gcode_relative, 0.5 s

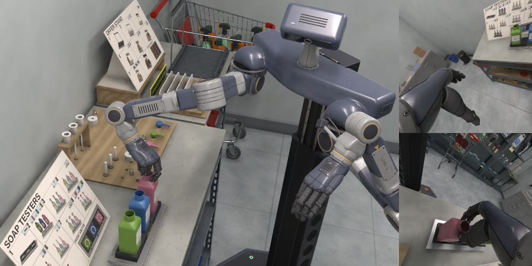R 514 -178 179, 0 -1 -100, -37 93 -1, 24, tips 15 26 124, 24 66 125, 6 65 125, -10 42 56, -22 42 51. L 349 351 380, 0 0 -100, -100 0 0, 96, tips 15 12 123, 21 -106 124, 4 -106 125, -13 -107 122, -28 -104 102. Base. Camera 1238 943 1286, -52 -63 -57, -80 60 6

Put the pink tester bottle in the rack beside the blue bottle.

T1 G91 G1 X-0.5 Y0.0 Z-5.2 A0.0 B0.0 C0.2 S9.5
T1 M100 (thumb) -0.4 -2.1 1.3
T1 M100 (index) 0.4 1.4 0.6
